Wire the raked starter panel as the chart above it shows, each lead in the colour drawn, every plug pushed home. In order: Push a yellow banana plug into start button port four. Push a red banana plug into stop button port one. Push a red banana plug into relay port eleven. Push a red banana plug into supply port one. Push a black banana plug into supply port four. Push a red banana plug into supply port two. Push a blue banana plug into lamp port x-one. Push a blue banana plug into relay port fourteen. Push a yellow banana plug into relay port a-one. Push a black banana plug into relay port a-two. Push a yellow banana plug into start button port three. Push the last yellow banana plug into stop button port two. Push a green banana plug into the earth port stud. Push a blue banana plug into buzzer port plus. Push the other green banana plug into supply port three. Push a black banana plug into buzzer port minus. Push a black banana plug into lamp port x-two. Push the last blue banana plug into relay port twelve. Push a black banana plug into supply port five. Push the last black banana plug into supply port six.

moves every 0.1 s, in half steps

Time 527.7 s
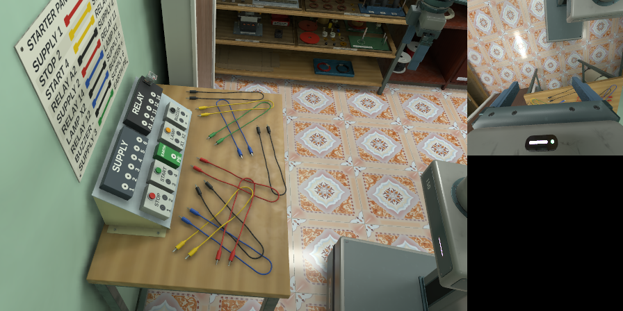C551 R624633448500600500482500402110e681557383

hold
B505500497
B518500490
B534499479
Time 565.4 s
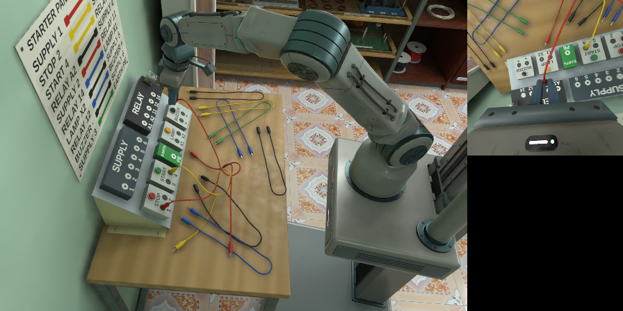C551 R468673437490599503481501402010e543587380

R433504561493474468500
R443520546495478478500
R455540529499484488500e451582552
R467544513500492496500
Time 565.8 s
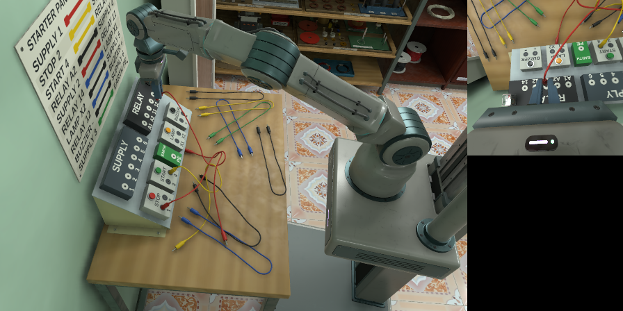C551 R457679446505600500495500400010e527607397

R479538503
R488524501
hold
hold
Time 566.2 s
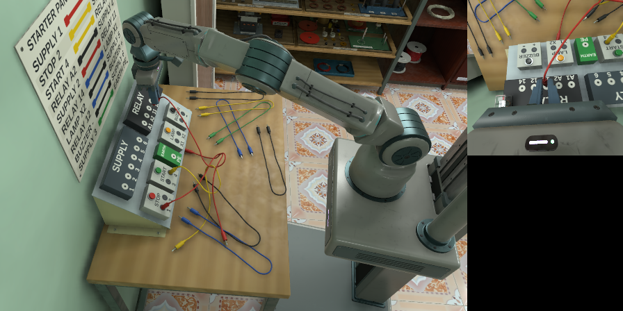C551 R455684446505600500495500400010e525612399

hold
hold
R498502499
R496506500
R493510501
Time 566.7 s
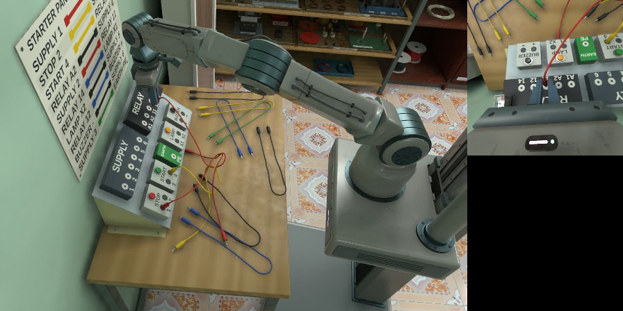C551 R454684446505600500495500400010e525613399

R491510500500498500500
R494508499
R494508499
R493508501
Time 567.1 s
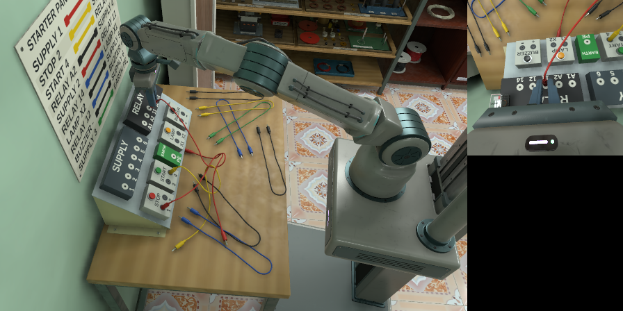C551 R453686446505600500495500400010e524615400

R491510500
R491512500
R491512500
R491514500
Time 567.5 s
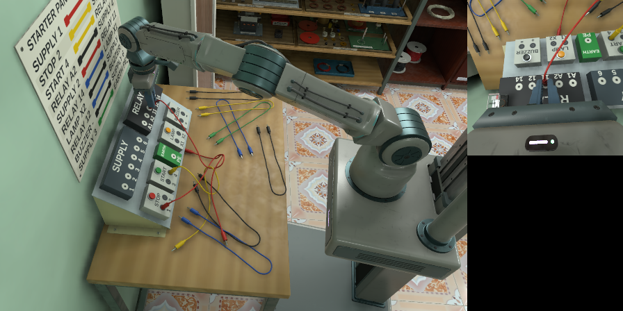C551 R452687446506600500495500400009e523617401

R488516501
R486520502
R484522501
R484522501
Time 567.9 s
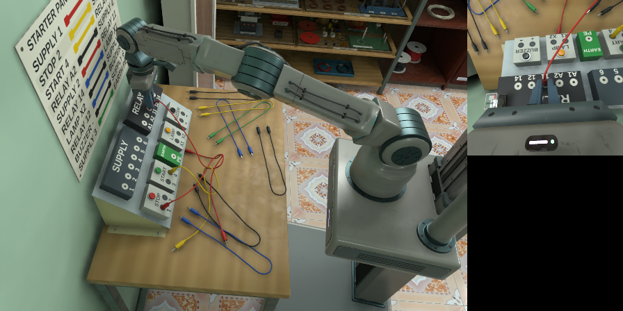C551 R451688446506600500495500400010e522619403

hold
hold
R488518501
R496510500501500503500
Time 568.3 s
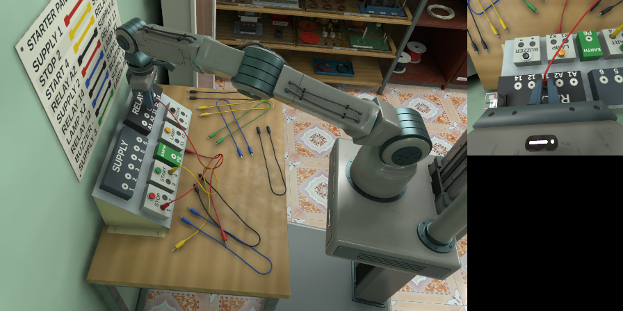C551 R451688446506600500496500400010e522620403

R500500500500500500511
R500498500
R500498500
hold
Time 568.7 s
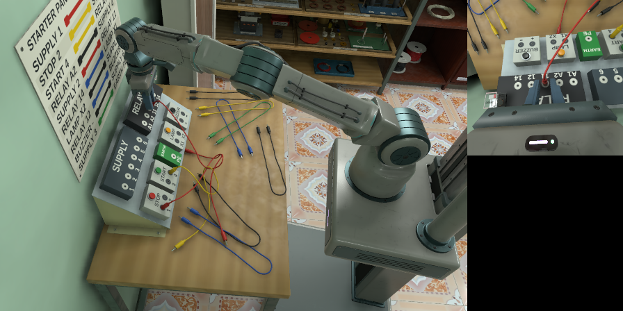C551 R451688446507600499496500400021e522619403

R500496500
R503474499
R507446499502498501500
R512422493502490501500
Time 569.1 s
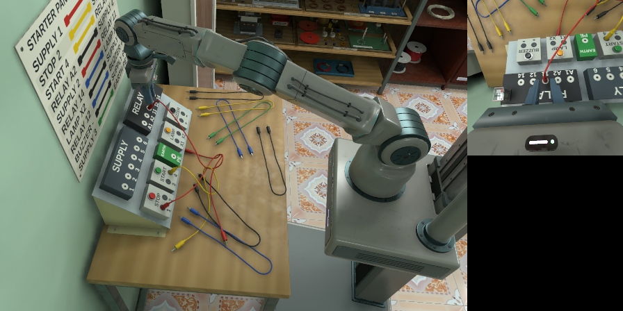C551 R452680446506600500497501400021e524616402

R520418481499480502500
R530444461499464506500e534426448
R540478439497448510500e544416426
R548496423496440513500e560410427
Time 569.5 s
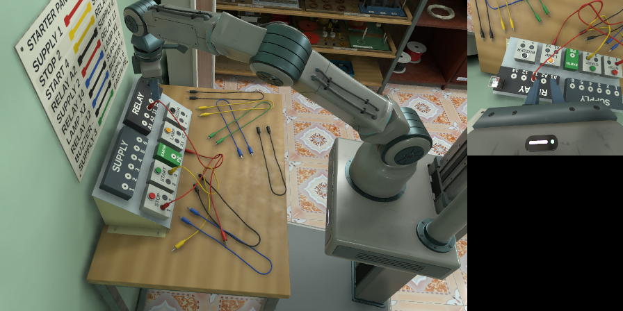C551 R458671436500600500528500404021e531600392

R553500417495440515479
R555500413492444516500
R555500409490448515500
R555500409489450515500
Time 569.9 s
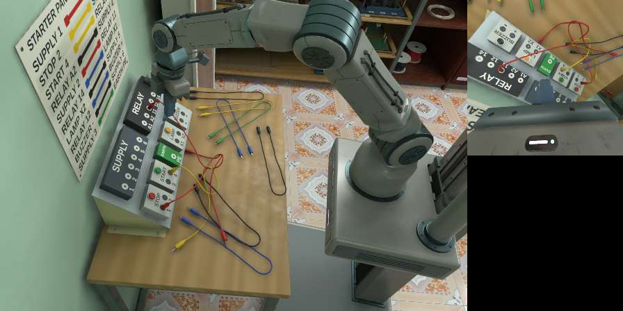C551 R470671417489599491564501423000e547582383

R557502408486452515500
R557506408482452514500
R557510408481452511500
R555520409480454510500e538476509
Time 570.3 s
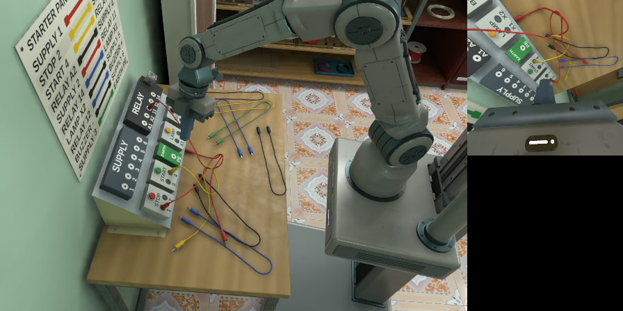C551 R483672397485595474587500451000e561571385

R556528411478454509500e523486509
R555538413476454508500e508496511
R553546417476454508500
R551554422475456506500
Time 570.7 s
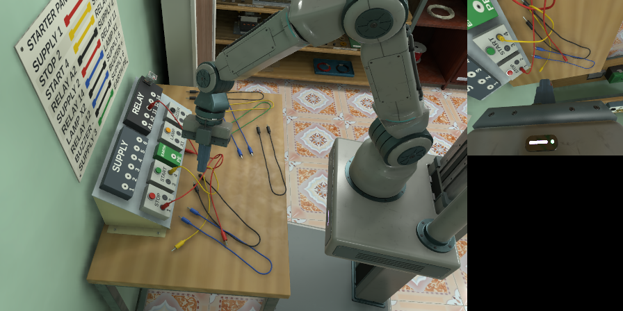C551 R495681378491588454598501483000e564570387

R549562426474456503500
R545570433473456500500
R542576440472458498500
R538582447473460496500e420566506
